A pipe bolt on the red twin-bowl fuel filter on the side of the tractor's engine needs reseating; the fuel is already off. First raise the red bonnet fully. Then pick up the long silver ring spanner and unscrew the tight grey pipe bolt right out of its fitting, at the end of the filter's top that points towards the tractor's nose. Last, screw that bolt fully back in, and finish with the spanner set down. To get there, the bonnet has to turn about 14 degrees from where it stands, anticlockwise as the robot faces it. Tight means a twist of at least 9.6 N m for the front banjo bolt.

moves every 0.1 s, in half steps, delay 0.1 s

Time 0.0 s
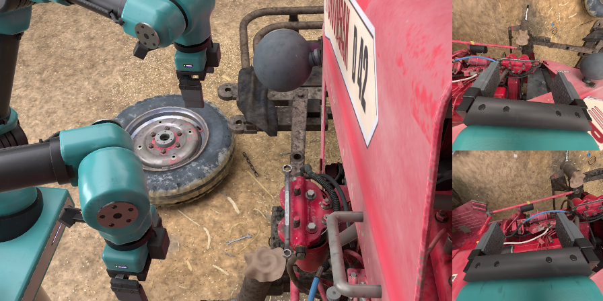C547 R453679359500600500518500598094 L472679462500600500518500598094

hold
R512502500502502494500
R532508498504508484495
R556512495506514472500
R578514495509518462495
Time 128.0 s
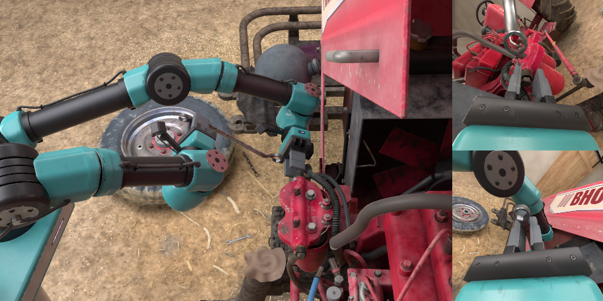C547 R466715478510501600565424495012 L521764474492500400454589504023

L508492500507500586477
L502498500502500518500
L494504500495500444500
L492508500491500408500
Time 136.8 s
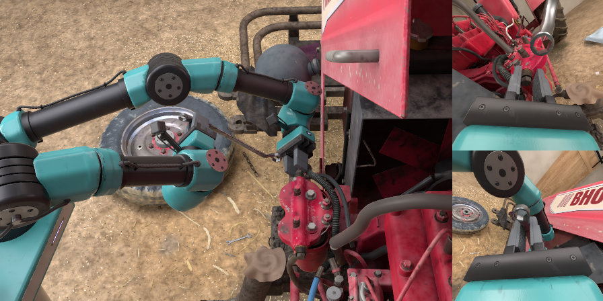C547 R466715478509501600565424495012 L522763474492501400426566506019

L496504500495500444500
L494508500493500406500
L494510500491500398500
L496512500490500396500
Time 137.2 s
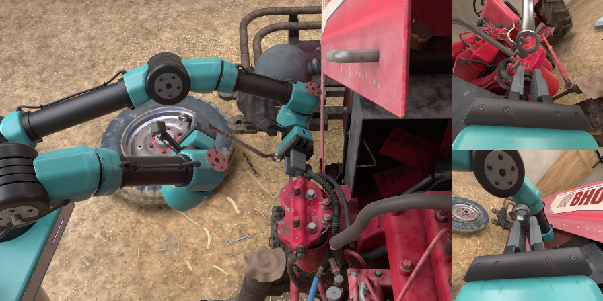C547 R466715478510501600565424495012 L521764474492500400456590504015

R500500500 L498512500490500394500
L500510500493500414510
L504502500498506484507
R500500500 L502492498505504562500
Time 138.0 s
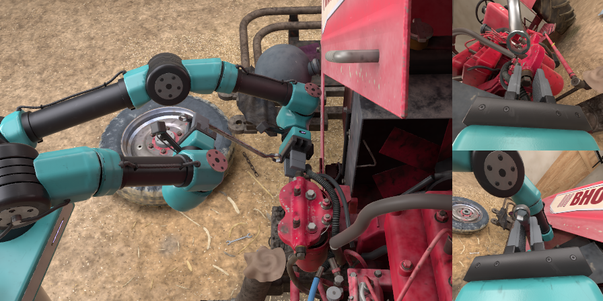C547 R466715478510501600565424494012 L521764474492500400451587504023

L506492500507500576477
L500500500500500500500
R500500500 L494506502493500436500
L496506502493500438500
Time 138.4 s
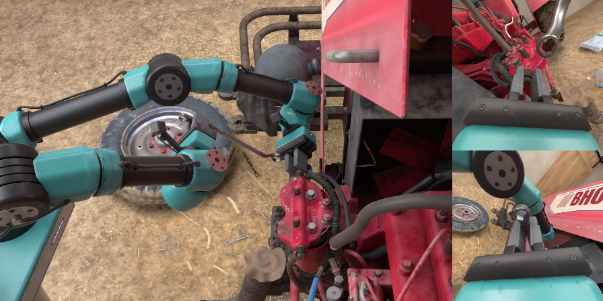C547 R466715478509501600565424495012 L521763474492500400430571506016

L498502500498500474500
hold
hold
L498504502495500456500
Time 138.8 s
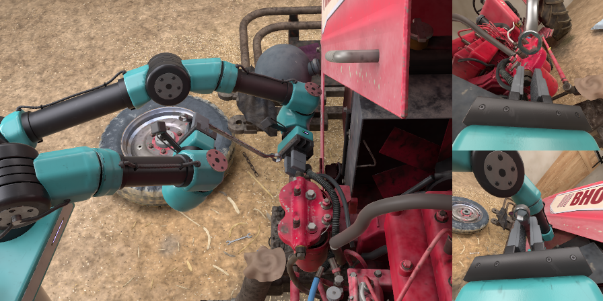C547 R466715478510501600565424495012 L521763474492500400445583505015

L496510502493500414500
L498512502491500398500
L500512500490500396500
L504508500495502438510
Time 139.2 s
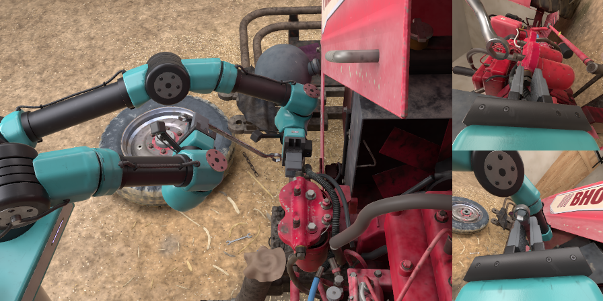C547 R466715478509501600565424495012 L520765474493500400500600500016

R500500500 L504498498502502520507
L504490496507500580500
R500500500 L506488496507500602500
L506490496508500604500
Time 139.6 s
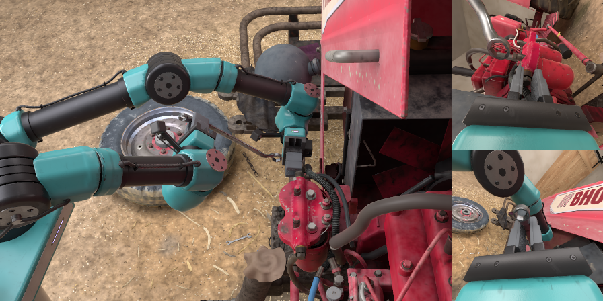C547 R466715478510501600565424495012 L520765474492500400481598502021

L506490500510500604500
L508490500509500602475
L504496500505500550500
L498502500498500470500
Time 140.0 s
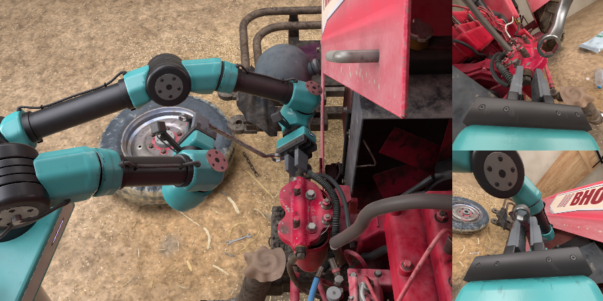C547 R466715478509501600565424495012 L522763474492500400421560507017

L494506500493500416500
L494510500491500400500
L496510500491500398500
L498512500490500396500
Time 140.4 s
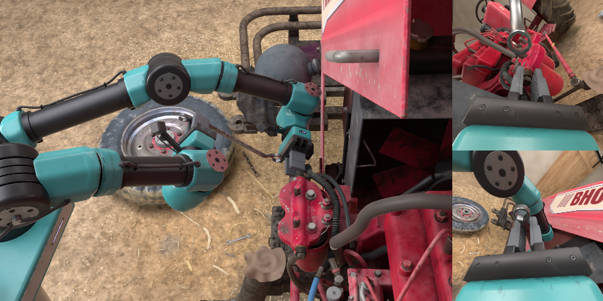C547 R466715478510501600565424495012 L521764474492500400467594503017

L500512500490500396510
L502506498495504452507
R500500500 L502496498503504536500
L498490496507504588500
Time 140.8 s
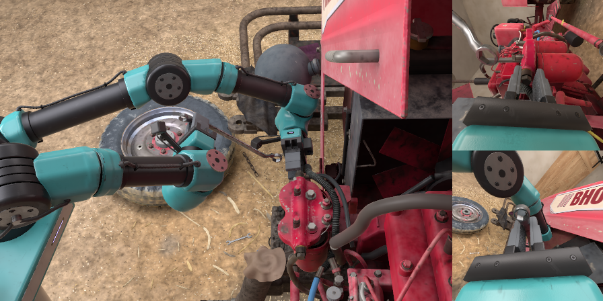C547 R466715478510501600565424494012 L521766474493500400513599499023

L500490496507502602500
L502488496507500602500
L506490500509500602500
R500498500 L508490500509500596477
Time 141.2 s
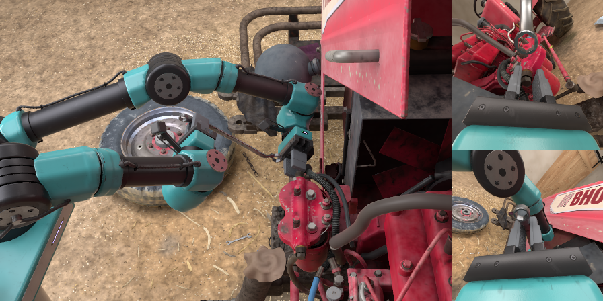C547 R466715478510501600565424495012 L521763474492500400442581505023

L504498500502500532500
L496504500495500454500
L494508502491500412500
L494510502491500406500
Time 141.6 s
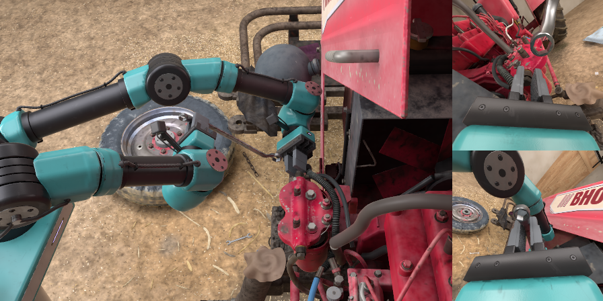C547 R466715478509501600565424495012 L521763474492500400438578505016

L496506502493500434500
hold
R500500500 L500502500500500494500
hold
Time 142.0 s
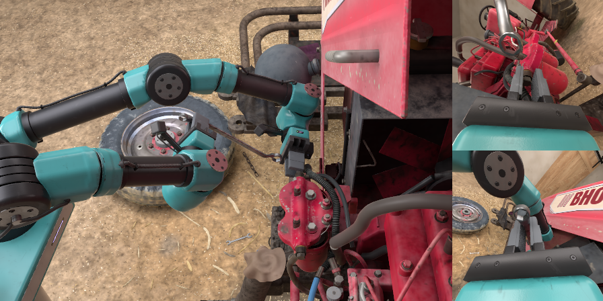C547 R466715478510501600565424495012 L520764474492499400470596502018

L500500500502500498510
L500500500502500500507
L500500500500500500500
hold
L500500502500500498500
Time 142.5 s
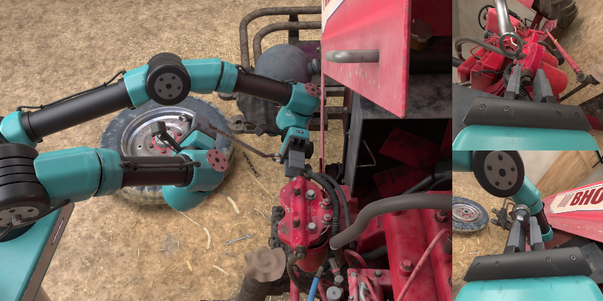C547 R466715478510501600565424495012 L520764474492500400471596502025

L494500514500500490500
L484500530498500478500
L485496536499502464500
L490494532503504450500
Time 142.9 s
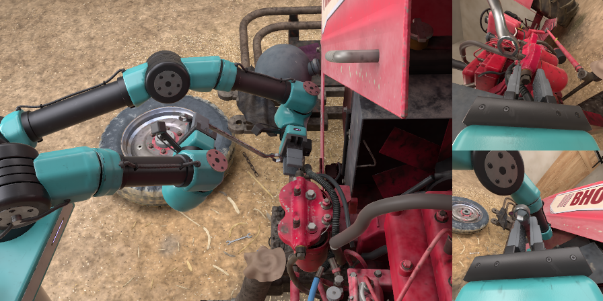C547 R466715478510501600565424495012 L519764477492500400479598502025

L498490522505504444500
L506488516507506444500
L510488510507506444500
L510490508507506444500
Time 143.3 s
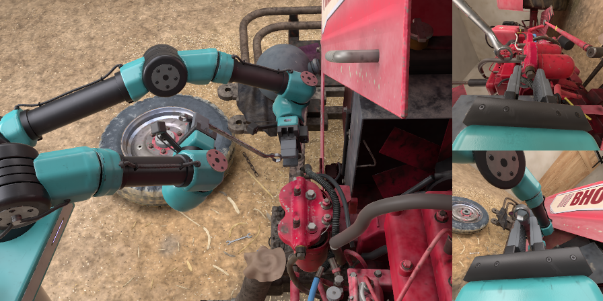C547 R466715478510501600565424495012 L518762482490507401518598505025

L510488510509506444500
L510488510509506444500
L510488510507504444500
L510488508507504446500
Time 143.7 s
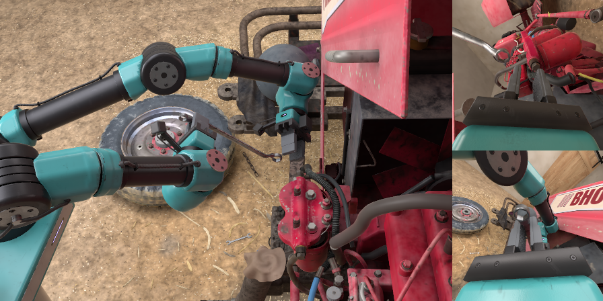C547 R466715478510501600565424495012 L521760484491518402558581509025

L510486510507506444500
L510488510507506444500
L512488510507506444500
L512486508509506444500
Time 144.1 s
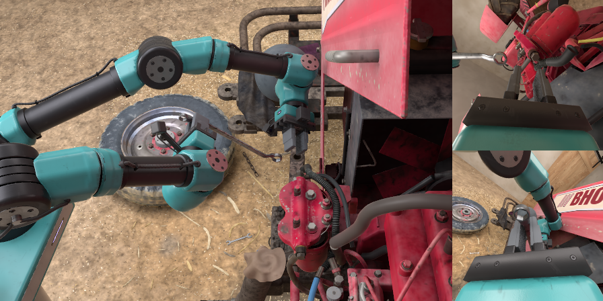C547 R466715478510501600565424495012 L523757487496526403586550510025

L512488508509504444500
L512486510507504444500
L512486512507506444500
L512486510507506444500
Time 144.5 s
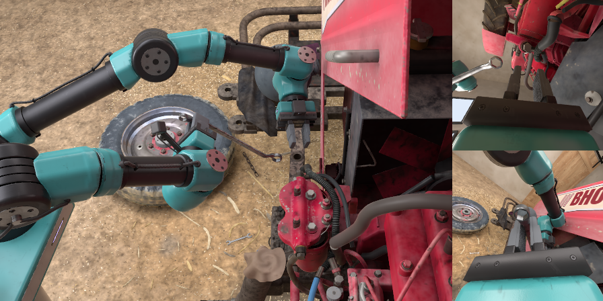C547 R466715478510501600565424495012 L526754489505532405599509508025

L510488508507504454500
L506492506506502466500
L504496502502502480500
hold
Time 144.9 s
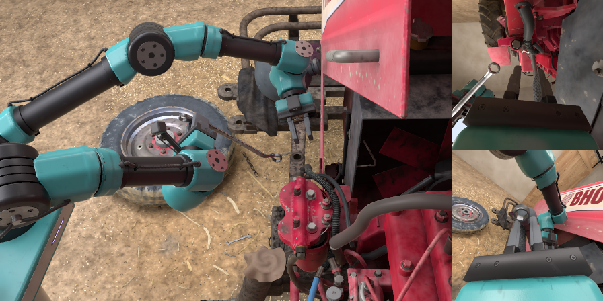C547 R466715478510501600565424495012 L528752490513534407597475504025

hold
hold
R508506502
R518514504
R530522504
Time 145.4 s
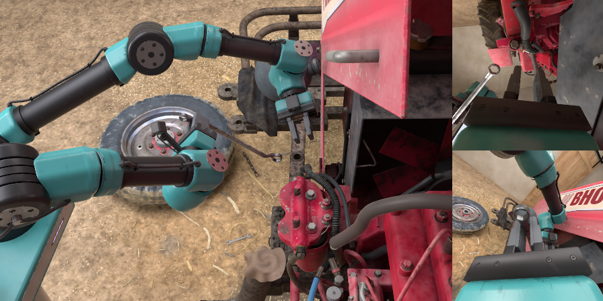C547 R467716478510501600565424495012 L528752490513533407596472504025

R536524503
R540530501
R538530499
R530526500
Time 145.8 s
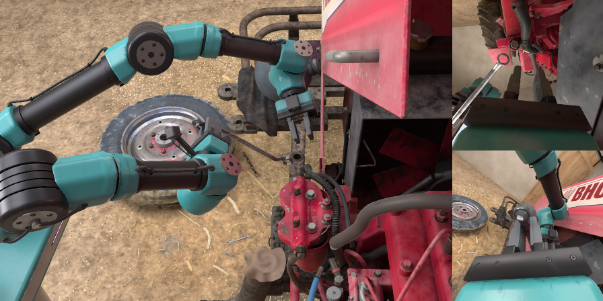C547 R474721479509501600565424495012 L528752490513533407596472504025

R520518500500500500500
R512508500
hold
hold
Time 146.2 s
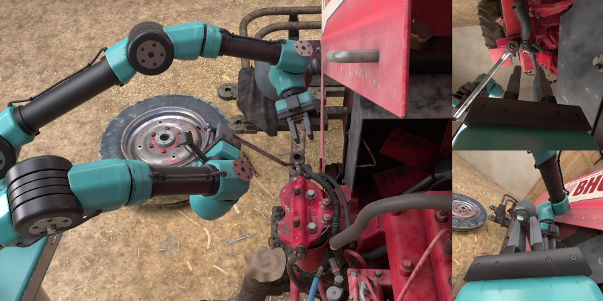C547 R479725479509501600565424495012 L528752490513533407596472504025

hold
R506500498488490502500
R510502494478480504500
R508504494472476504500
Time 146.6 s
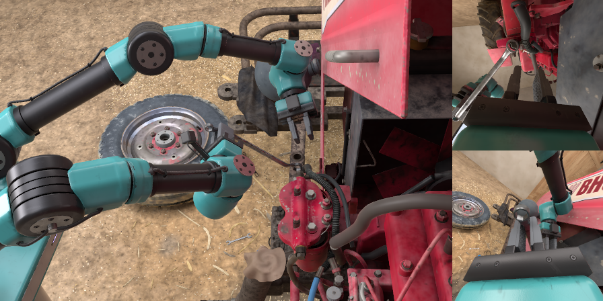C547 R480725478504507600566425502012 L528752490513533407596472504025

R506504494474478502500
R502500492482486500500
R502500490492494498500
R500500490
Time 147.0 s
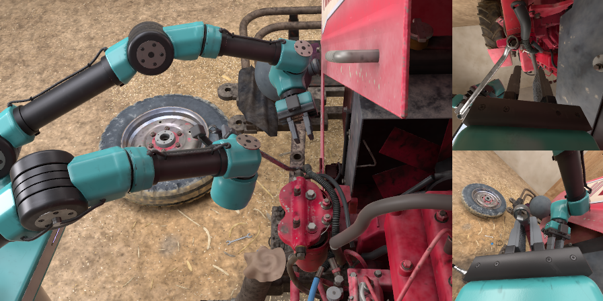C547 R481726476491522597566429523012 L528752490513533407596472504025

R500500492
R502496494498500500500
R506492496
R506494498498502496500
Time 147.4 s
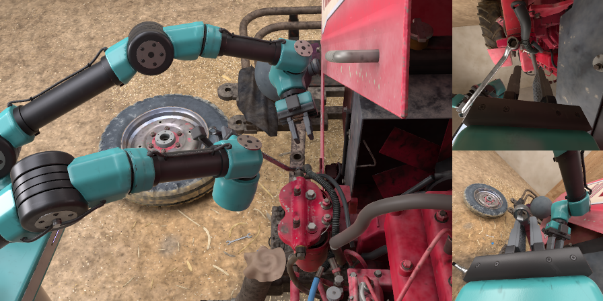C547 R481726475489522597566429524012 L528752490513533407596472504025

R504500498500504494500
R500500498508512494500
R498500496518518494500 L500500502
R498500496520520496500
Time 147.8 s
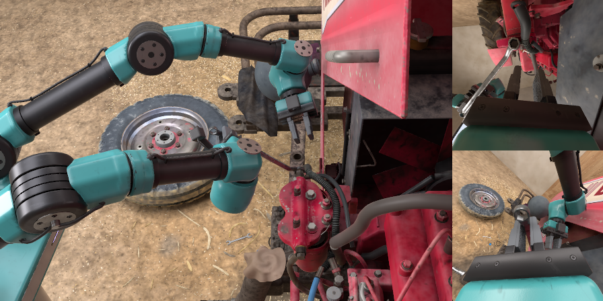C547 R481726475494518598566427517012 L528752490513533407596472504025

R500502496520520496500 L500500500
R498500496518518498500
R498500494516514498500
R498502494
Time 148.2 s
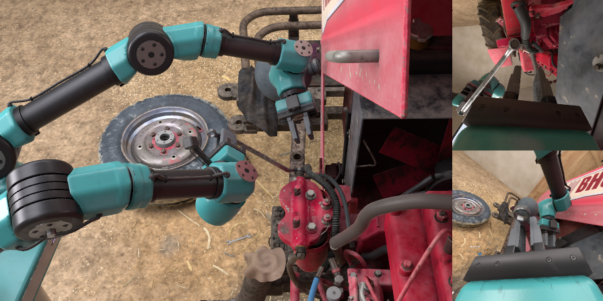C547 R481726474508504600566425498012 L528752490513533407596472504025

R498502496504502500500
R500500496
R500498496
R500500496
